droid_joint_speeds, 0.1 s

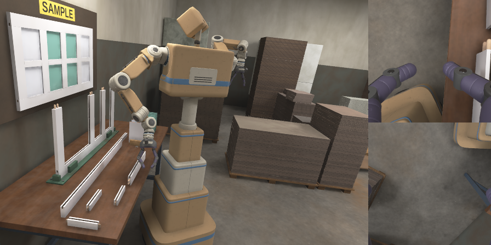R joints 116 2 71 133 84 30 38, 175 -502 1225, -1 0 -100, 0 100 0, 126, tips 0 -74 146, 0 74 147. L joints -43 53 -68 96 -3 -49 -33, -281 364 829, -49 11 -86, 38 92 -9, 29, tips 0 23 146, 0 -23 147. Torso joints 681. Base. Camera -1356 729 1453, 85 -44 -30, -42 -90 11

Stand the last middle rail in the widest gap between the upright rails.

[-0.02, 0.00, 0.07, -0.10, 0.02, -0.04, 0.13, 0.00, 0.000, 0.000, 0.000, 0.000, 0.000, 0.000, 0.01, 0.02, 0.03, 0.07, -0.08, -0.07, 0.05, 0.77, 0.000, 0.000, 0.000, 0.000, 0.000, 0.000, 0.000, 0.040, -0.023, -0.11]
